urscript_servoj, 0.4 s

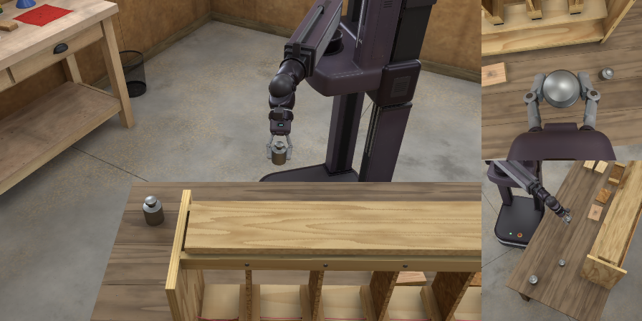R joints -55 4 18 16 -44 158, 383 549 1074, 25 70 -67, 94 -33 0, 40. Torso joints 706. Camera 672 1432 1862, -15 -74 -65, -97 22 -3
servoj([-0.9643, 0.004, 0.018, 0.2865, -0.7739, 2.7544])
rq_move(110)
set_torso([0.706])

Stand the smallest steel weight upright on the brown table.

servoj([-0.9630, 0.002, 0.016, 0.2946, -0.7631, 2.7477])
rq_move(145)
set_torso([0.658])
